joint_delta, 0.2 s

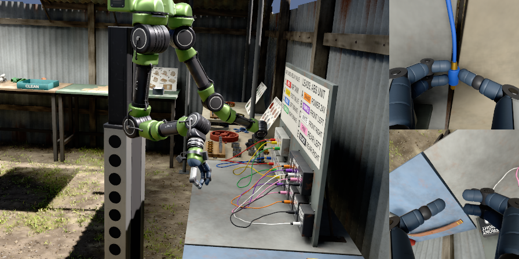R joints 26 -16 124 -34 -82 -104, 371 -418 193, 26 -4 -96, 17 99 0, 24, tips 0 -21 129, 12 20 131, -12 20 130. L joints 33 24 44 -44 -57 -87, 494 561 1, 7 2 -100, -22 98 1, 10, tips 0 14 129, 12 -13 131, -12 -14 130. Torso joints 821. Base. Camera 680 -1820 766, -23 94 -24, 97 25 5

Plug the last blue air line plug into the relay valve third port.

R500500500500500500501t500500500i500500500m500500500 L500500497501502501490t500483486i500514490m500516491 B500500500
